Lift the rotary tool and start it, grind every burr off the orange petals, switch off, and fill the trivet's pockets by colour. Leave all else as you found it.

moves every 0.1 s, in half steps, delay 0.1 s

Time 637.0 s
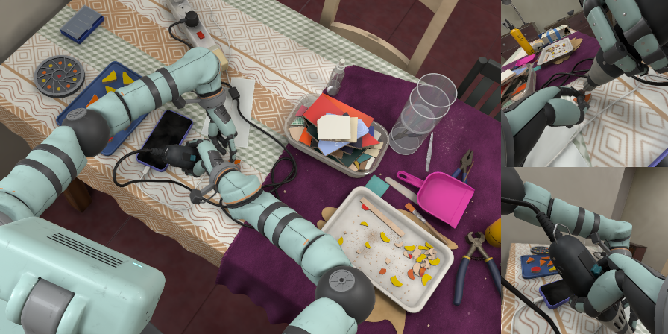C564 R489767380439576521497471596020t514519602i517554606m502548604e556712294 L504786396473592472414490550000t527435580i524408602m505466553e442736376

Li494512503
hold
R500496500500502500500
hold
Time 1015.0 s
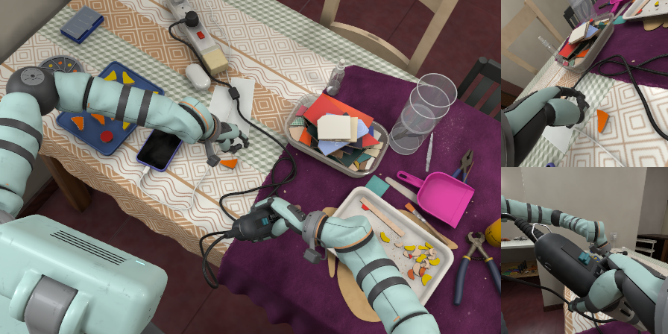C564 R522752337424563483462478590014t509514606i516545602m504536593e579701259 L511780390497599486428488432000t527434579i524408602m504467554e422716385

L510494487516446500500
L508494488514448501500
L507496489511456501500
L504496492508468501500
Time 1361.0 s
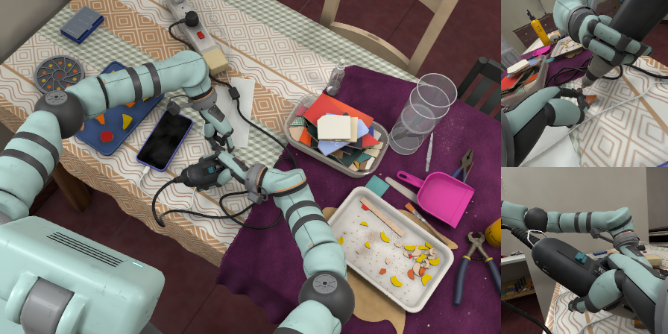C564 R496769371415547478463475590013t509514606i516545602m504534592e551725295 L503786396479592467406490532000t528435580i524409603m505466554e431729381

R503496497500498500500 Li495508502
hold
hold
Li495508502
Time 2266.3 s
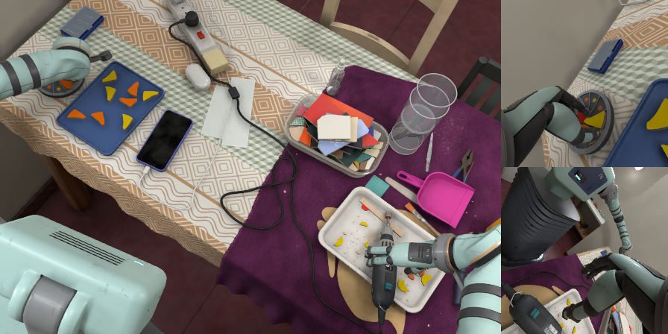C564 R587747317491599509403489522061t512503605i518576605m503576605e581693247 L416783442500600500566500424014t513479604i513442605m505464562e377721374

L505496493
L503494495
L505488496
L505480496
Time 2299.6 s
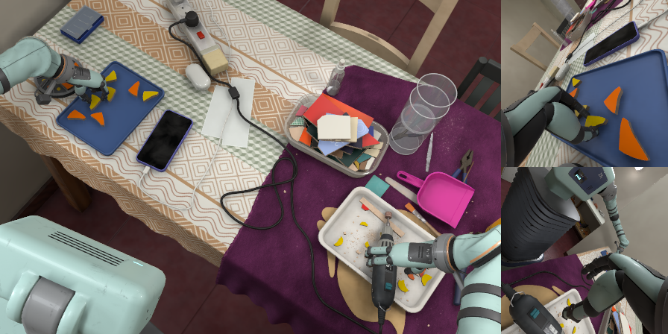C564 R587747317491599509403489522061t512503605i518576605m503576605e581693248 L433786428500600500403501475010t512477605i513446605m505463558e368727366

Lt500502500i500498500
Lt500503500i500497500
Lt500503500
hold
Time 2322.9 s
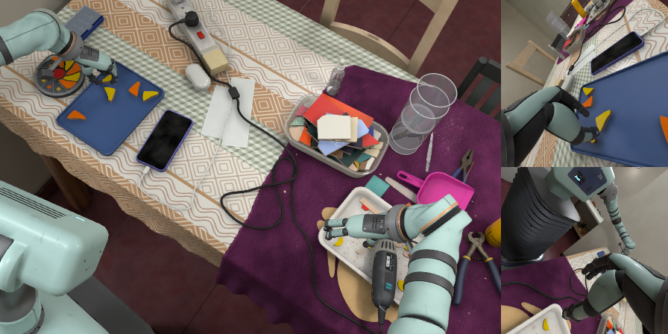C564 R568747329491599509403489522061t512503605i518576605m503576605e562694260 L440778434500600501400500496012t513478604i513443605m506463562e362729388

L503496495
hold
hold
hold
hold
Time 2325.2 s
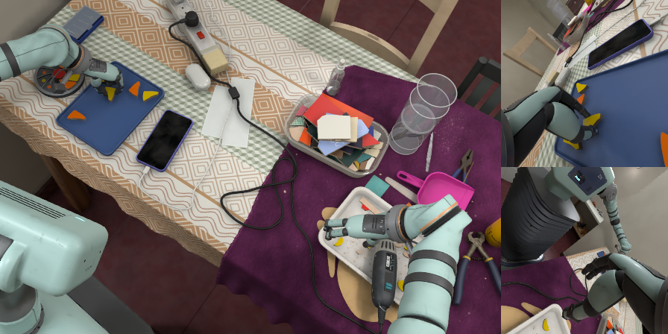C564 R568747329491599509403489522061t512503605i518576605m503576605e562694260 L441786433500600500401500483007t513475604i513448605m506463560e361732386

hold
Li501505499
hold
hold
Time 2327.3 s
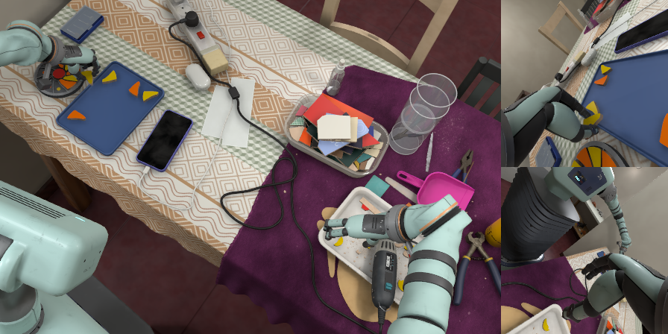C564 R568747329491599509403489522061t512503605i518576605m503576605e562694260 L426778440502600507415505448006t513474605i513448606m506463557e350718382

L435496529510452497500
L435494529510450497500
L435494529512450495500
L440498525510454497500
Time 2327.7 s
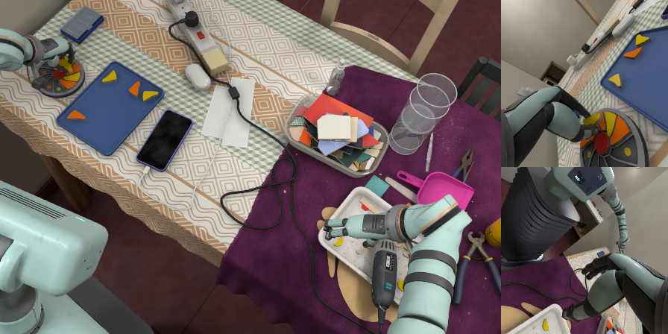C564 R568747329491599509403489522061t512503605i518576605m503576605e562694260 L411778448501599516444514418006t513474605i513448606m506463557e344710377

L447504521509460498500
L466514513506474498500
L484520506503488500500
L494516502501494502500
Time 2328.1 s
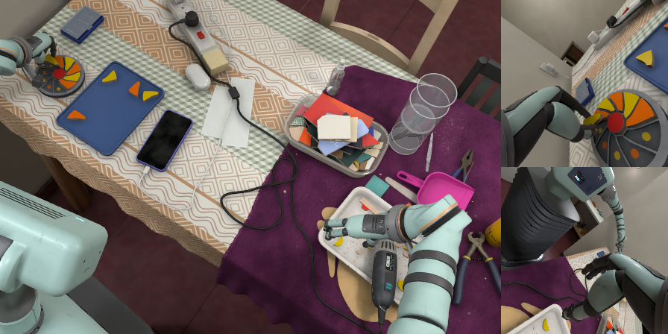C564 R568747329491599509403489522061t512503605i518576605m503576605e562694260 L403780452499598520461518410006t513474605i513448606m506463557e343713376

L499508498
L499502496
hold
hold
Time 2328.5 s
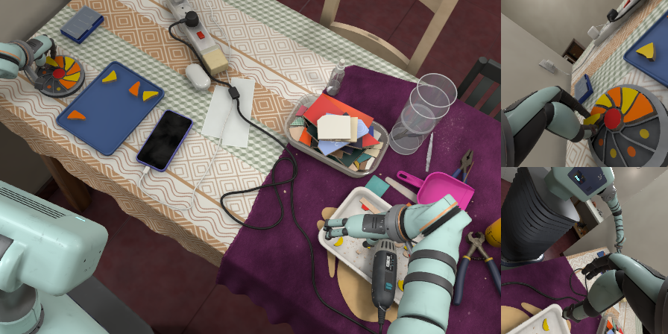C564 R568747329491599509403489522061t512503605i518576605m503576605e562694260 L403783452498598520463518409006t513474605i513448606m506463557e343716376

hold
L499498498500502500500
L497498500499504498500
L497500500
L499502498500502500500
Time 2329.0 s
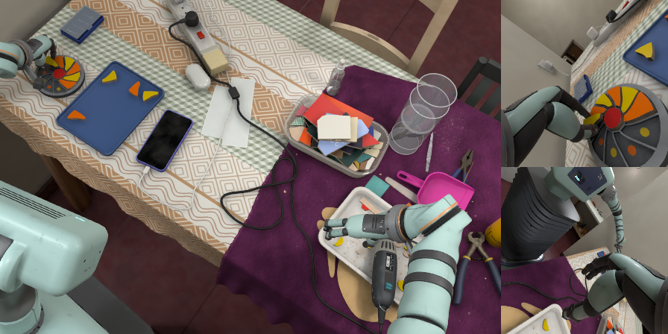C564 R568747329491599509403489522061t512503605i518576605m503576605e562694260 L403783452499598519461518410006t513474605i513448606m506463557e343716376

hold
hold
L497496497
L497496497499500498500
hold
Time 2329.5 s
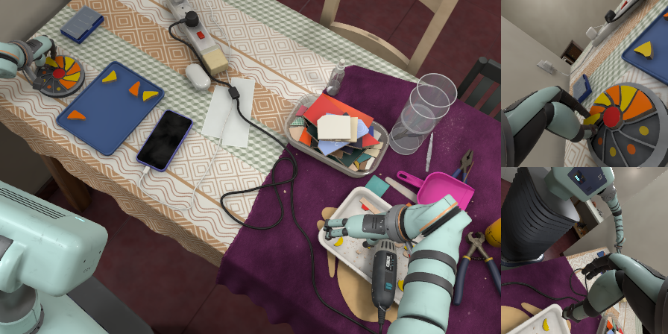C564 R568747329491599509403489522061t512503605i518576605m503576605e562694260 L402784452499598519461517410006t513474605i513448606m506463557e343716376

hold
Lt501496499i500504499
Lt500499500i500501500
Lt500501500i500499500
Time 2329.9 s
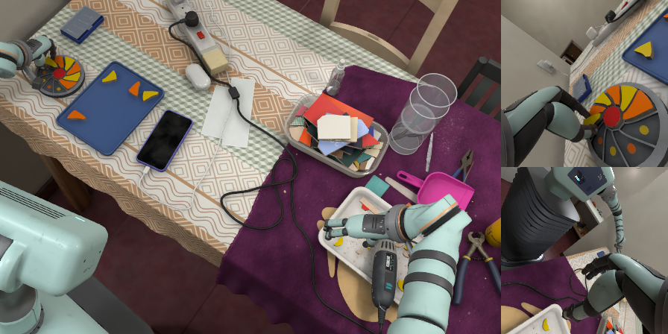C564 R568747329491599509403489522061t512503605i518576605m503576605e562694260 L402784452500598519461517410006t513475605i513448606m506463557e343716376

Lt500501500i500499500
Lt500502500i500498500
Lt500502500i500497500
Lt500503500
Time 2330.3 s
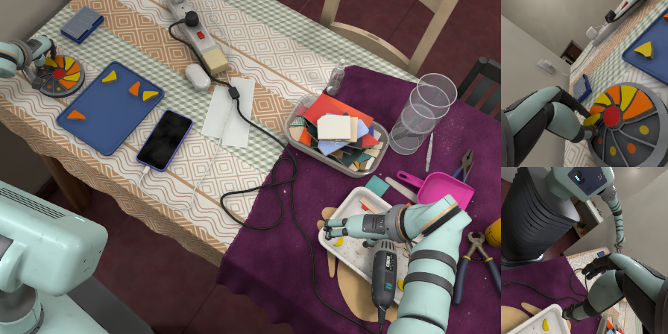C564 R568747329491599509403489522061t512503605i518576605m503576605e562694260 L402784452500598519461517410009t513476605i513446606m506463557e343716376

Lt500501500i500498500m500500502
Lm500499503
hold
Lm500500502
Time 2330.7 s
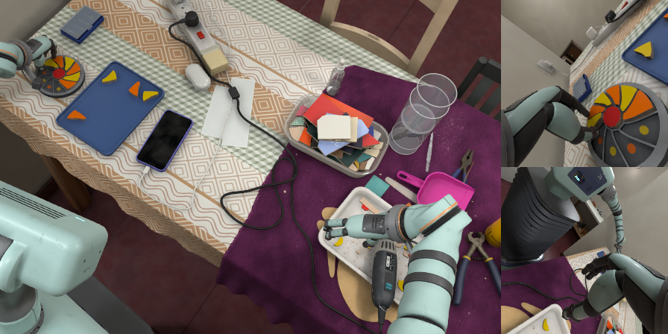C564 R568747329491599509403489522061t512503605i518576605m503576605e562694260 L402784452500598519461517410012t513478605i513444606m506463558e343716376

hold
Lm499500502
hold
hold
Lm500501501
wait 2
L499486498
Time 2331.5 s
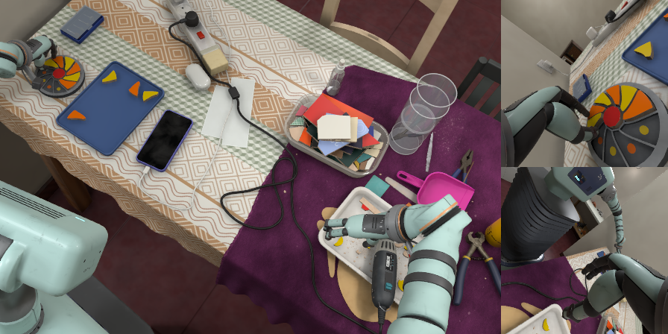C564 R568747329491599509403489522061t512503605i518576605m503576605e562694260 L402784452500598519461517410012t513478605i513443606m505463562e343716376

L499472498
L499460496
L499456496
L500470497
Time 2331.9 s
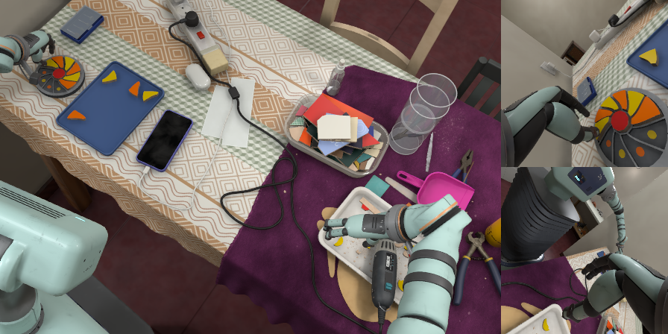C564 R568747329491599509403489522061t512503605i518576605m503576605e562694260 L402777452500598519461517410012t513478605i513443606m505464562e343709376

hold
hold
hold
hold
L507502486492500499500
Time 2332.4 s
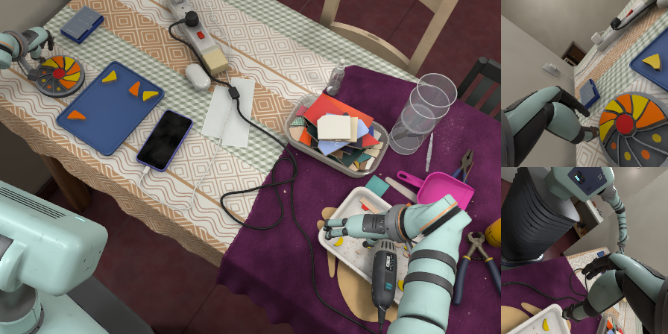C564 R568747329491599509403489522061t512503605i518576605m503576605e562694260 L402776452500598519461517410012t513478605i513443606m505464562e343708376

L519510476482500500500
L525516471479500500500
L525520471479500500500
L519518479484500500500
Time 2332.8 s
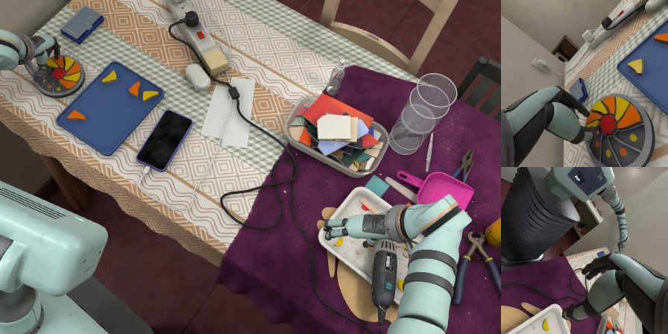C564 R568747329491599509403489522061t512503605i518576605m503576605e562694260 L406779447500600506461505408012t513478605i513443606m505464562e344710377

L508514488492502499500
L499508496
L493502498
L493500498
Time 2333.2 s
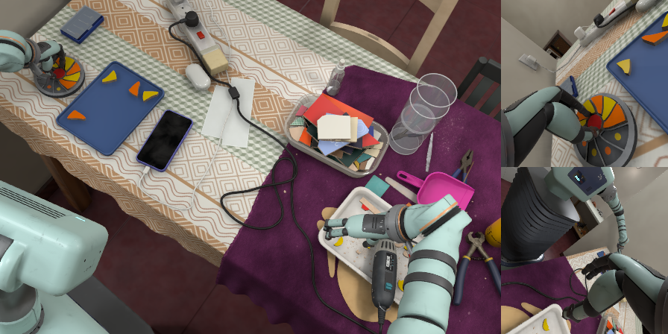C564 R568747329491599509403489522061t512503605i518576605m503576605e562694260 L408783445500600500460500408012t513478605i513443606m505464562e345713378

L493498498
L493496498
L494494500
L494488500
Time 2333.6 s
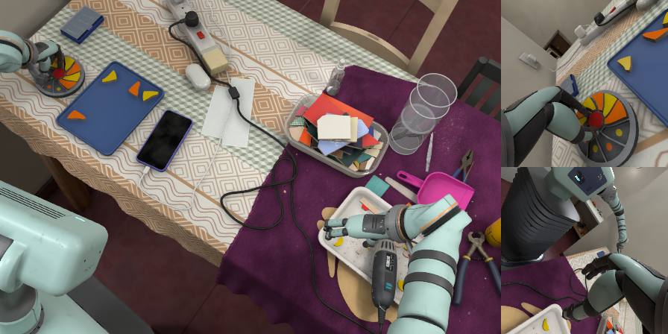C564 R568747329491599509403489522061t512503605i518576605m503576605e562694260 L407783445500600500460500408012t513478605i513443606m505464562e345712378

L493480498
L493468498
L492460499
L493472498
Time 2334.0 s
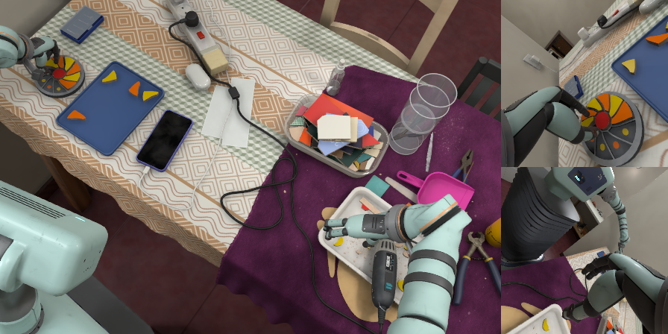C564 R568747329491599509403489522061t512503605i518576605m503576605e562694260 L405778446500600500460500408012t513478605i513443606m505464562e345708377

L496488498
hold
hold
hold
hold
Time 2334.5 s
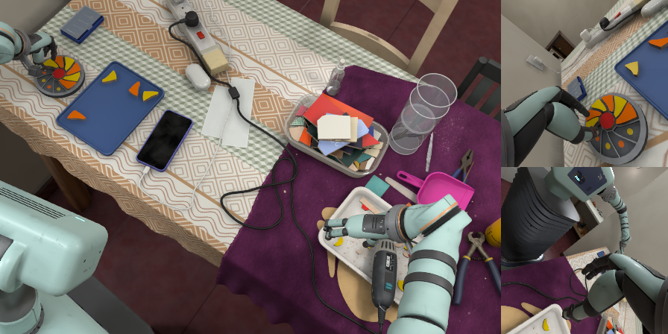C564 R568747329491599509403489522061t512503605i518576605m503576605e562694260 L405776446500600500460500408012t513478605i513443606m505464562e345705377

L509506495
L516518494
L515522496
L512520495
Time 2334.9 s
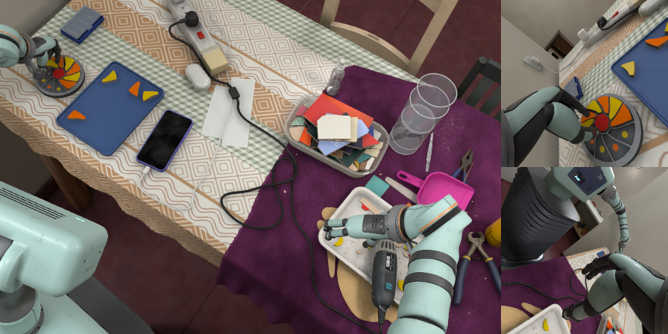C564 R568747329491599509403489522061t512503605i518576605m503576605e562694260 L407779445500600500460500408012t513478605i513443606m505464562e345708378

L507516496
L502510496
hold
hold
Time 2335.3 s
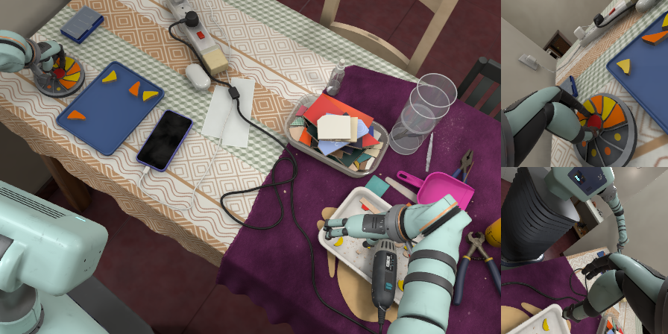C564 R568747329491599509403489522061t512503605i518576605m503576605e562694260 L408783445500600500460500408012t513478605i513443606m505464562e345713378

L499498498
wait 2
L499496498
L496496498
L494498500
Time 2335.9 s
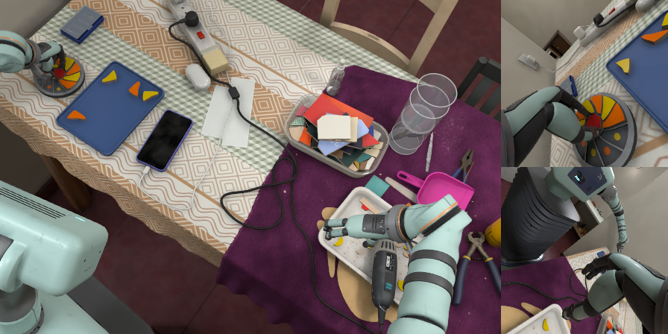C564 R568747329491599509403489522061t512503605i518576605m503576605e562694260 L408783445500600500460500408012t513478605i513443606m505464562e345713378

L493498501
L492498499
L492498499
L493498498i499500499
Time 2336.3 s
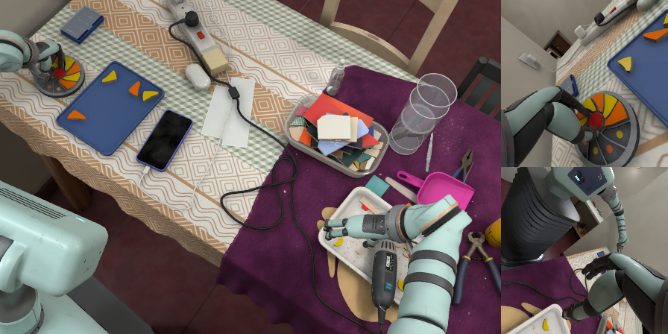C564 R568747329491599509403489522061t512503605i518576605m503576605e562694260 L407783446500600500460500408012t513478605i513443606m505464562e345713378

L493498498
hold
hold
hold
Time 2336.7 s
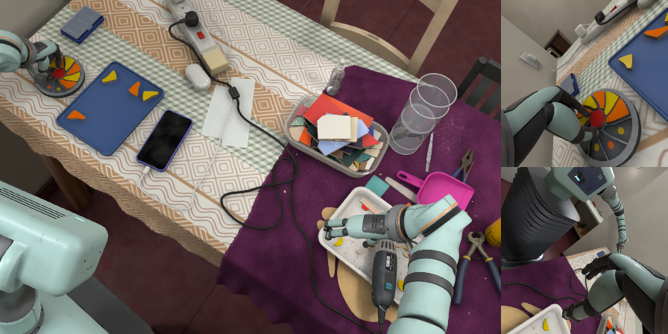C564 R568747329491599509403489522061t512503605i518576605m503576605e562694260 L406783446500600500460500408012t513478605i513444605m505464562e345712378

L499490498
L497482503i500500501
L487476516
L478472529
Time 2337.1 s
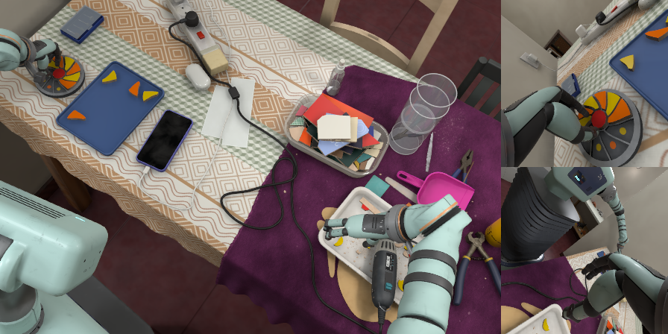C564 R568747329491599509403489522061t512503605i518576605m503576605e562694260 L406782446500600500460500408012t513478605i512444605m505464562e345711378

L478472529
L481476524
L489486512
L497492503
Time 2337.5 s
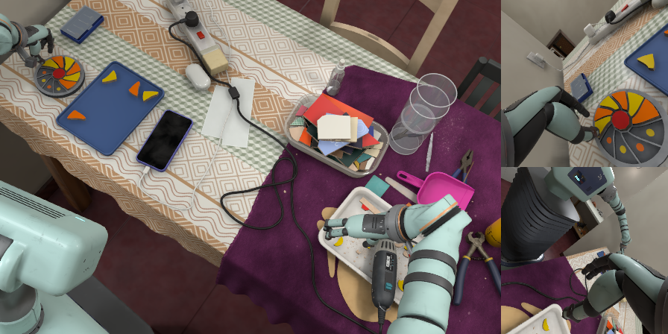C564 R568747329491599509403489522061t512503605i518576605m503576605e562694260 L401777453500600500460500408012t513478605i513444606m505464562e345709378

L499496498
hold
hold
hold
L507496484500498500500
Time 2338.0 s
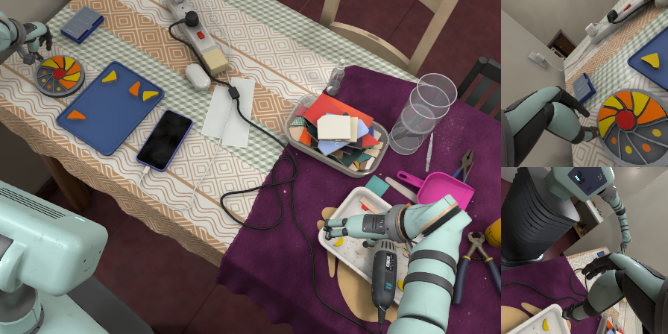C564 R568747329491599509403489522061t512503605i518576605m503576605e562694260 L401777454500600500460500408012t513478605i513444606m505464562e345709378

L518496466500496500500
L533498443500492500500
L545500423500490500500
L554500409500490500500
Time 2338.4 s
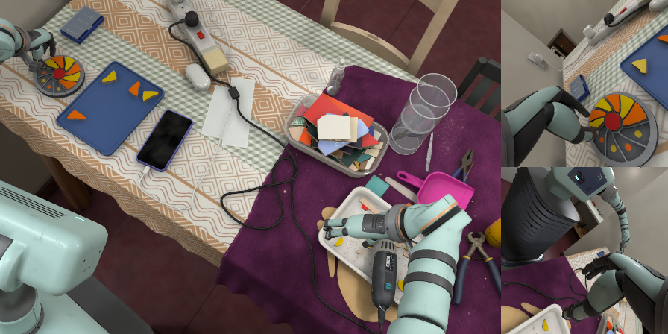C564 R568747329491599509403489522061t512503605i518576605m503576605e562694260 L405777447500600500463500407012t513478605i513444606m505464562e345706377

L557500407500488500500
L556500408499488498500
L551500415499490498500
L536500438499492498500
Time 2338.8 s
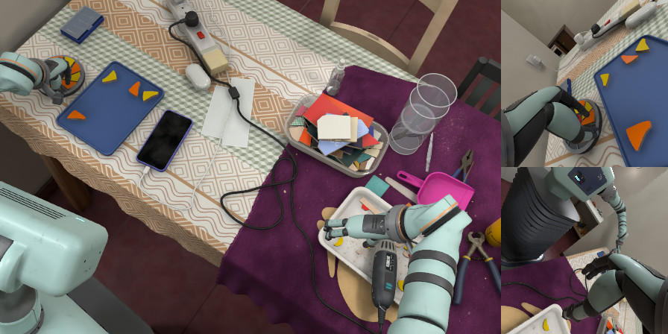C564 R568747329491599509403489522061t512503605i518576605m503576605e562694260 L417778427500600501471501404012t513478605i513444606m505464562e345708378

L523500459
L510498478498498501500
hold
hold
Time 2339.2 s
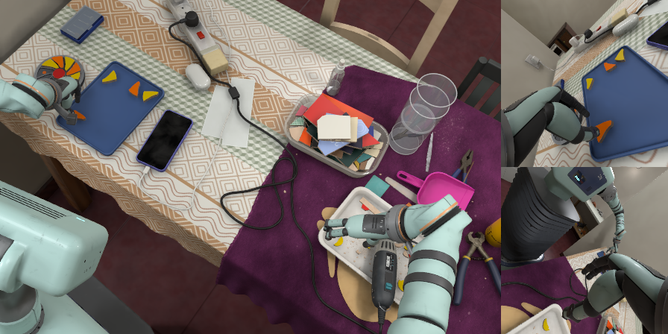C564 R568747329491599509403489522061t512503605i518576605m503576605e562694260 L423778417500600500475500403012t513478605i513444606m505464562e346713379

hold
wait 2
L497498500
hold
L499498498
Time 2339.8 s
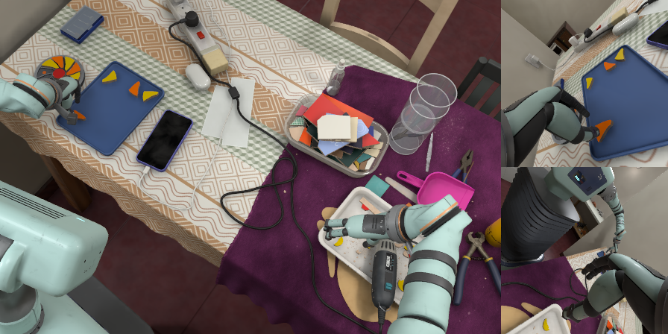C564 R568747329491599509403489522061t512503605i518576605m503576605e562694260 L423778418499600500475500403012t513478605i513444606m505464562e346713379

hold
hold
L499508498
L499522496500500497500
L498528494
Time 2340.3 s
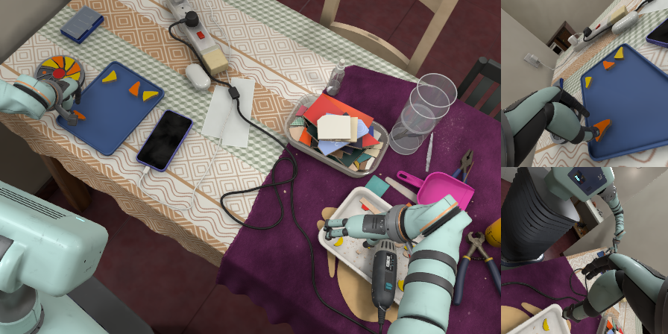C564 R568747329491599509403489522061t512503605i518576605m503576605e562694260 L423780418500600500475500403012t513478605i513444606m505464562e346714379

L498526494
L497520497500498500500
L499512498
L500504500
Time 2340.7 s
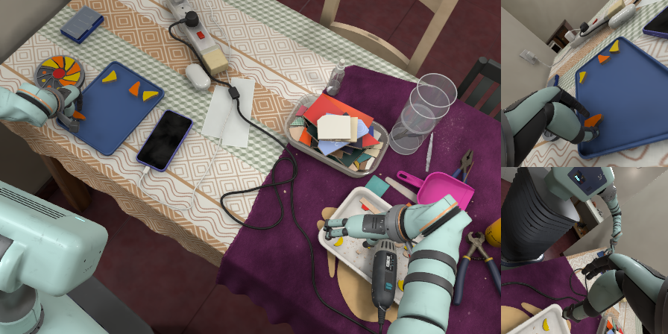C564 R568747329491599509403489522061t512503605i518576605m503576605e562694260 L423786417501600500476500403012t513478605i513444606m505464562e346720378

hold
hold
Lt500496500i500504500
Lt500494500i501507500
Lt500494500
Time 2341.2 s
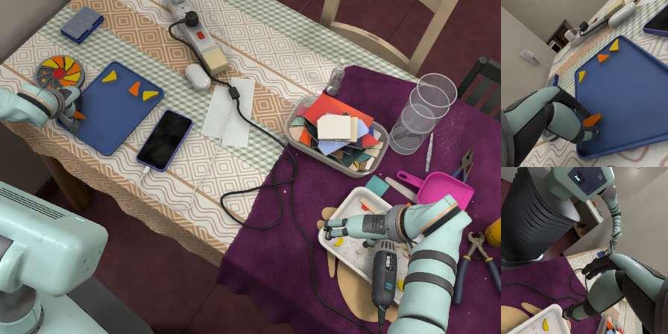C564 R568747329491599509403489522061t512503605i518576605m503576605e562694260 L423786417500600500476500403010t513476605i512445606m505464562e346721378

Lt500494499i501508499
Lt500496498i501506498
Lt500494498i501508497m500500498
Lm500500497
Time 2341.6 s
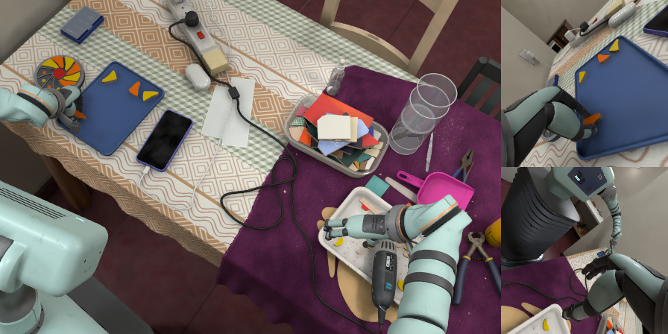C564 R568747329491599509403489522061t512503605i518576605m503576605e562694260 L423786417500600500476500403006t513474605i513448606m505464562e346721378

Li501506498
Lt501495499i501505499m500500497
hold
hold
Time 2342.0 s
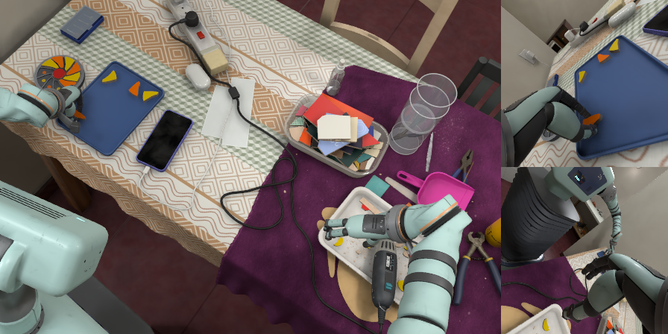C564 R568747329491599509403489522061t512503605i518576605m503576605e562694260 L423786417500600500476500403006t513474605i513448606m505463558e346721378

hold
hold
hold
L499488498
L500476497
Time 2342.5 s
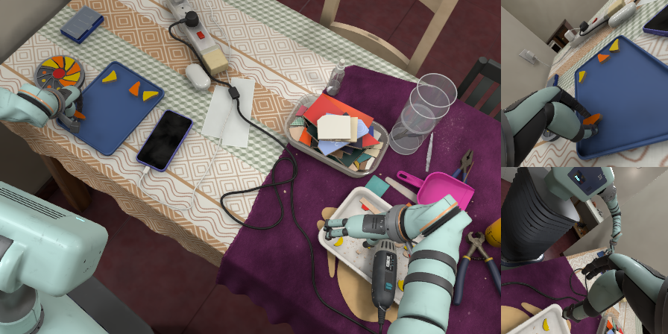C564 R568747329491599509403489522061t512503605i518576605m503576605e562694260 L423786417500600500476500403006t513474605i513448606m505463557e346721378

L500464497
L497458497
L497472497
L499488498
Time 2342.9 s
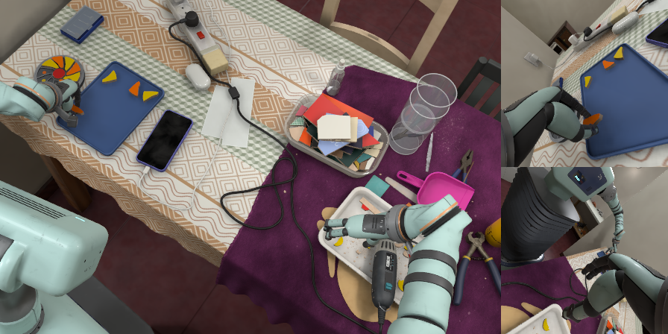C564 R568747329491599509403489522061t512503605i518576605m503576605e562694260 L423779417501600500476500403006t513474605i513448606m505463557e346715379

hold
hold
L488496513504494502500
L473496530507486502500
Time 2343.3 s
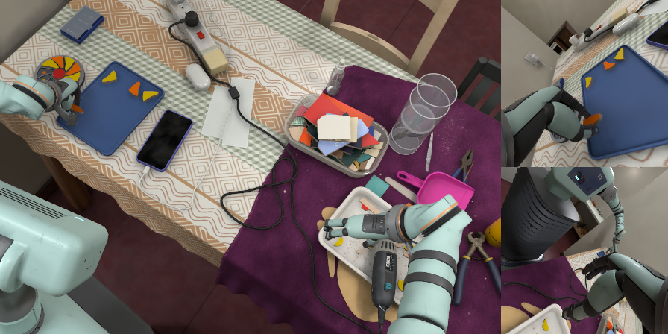C564 R568747329491599509403489522061t512503605i518576605m503576605e562694260 L422779417500600500476500403006t513474605i513448606m505463557e346714379

L456496550510476505500
L445494568514468507500
L440492577516464507500
L438494579516462507500
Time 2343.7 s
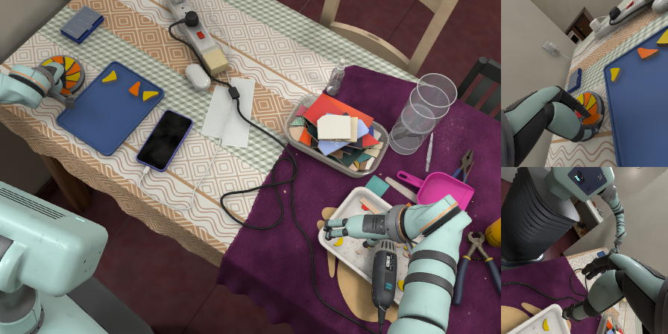C564 R568747329491599509403489522061t512503605i518576605m503576605e562694260 L413778430496600508496508400006t513474605i513448606m505463557e346713378

L440498572514464507500
L450504561512470505500
L468512540510482505500
L486520517505492503500t501493498
